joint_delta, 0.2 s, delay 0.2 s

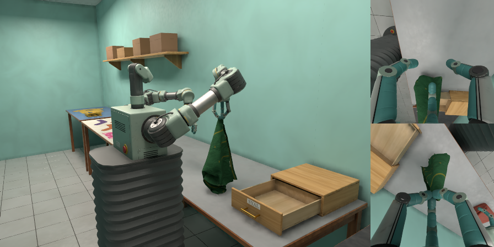R joints 124 19 -100 87 -95 111 105, 485 -54 425, 3 3 -100, -26 97 2, 1, tips 0 -8 143, 8 3 142, -8 3 142. L joints 107 51 -97 104 -109 108 53, 477 256 290, -1 -11 -99, 83 56 -7, 65, tips 0 41 147, 35 -20 146, -35 -20 147. Torso joints 410. Base. Camera -449 -1204 691, 51 84 -20, 85 -52 -3

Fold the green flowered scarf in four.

R579485529448525549466526t500523484i470484473m530484473 L500548501502511496449490t500497500i496503500m503501499
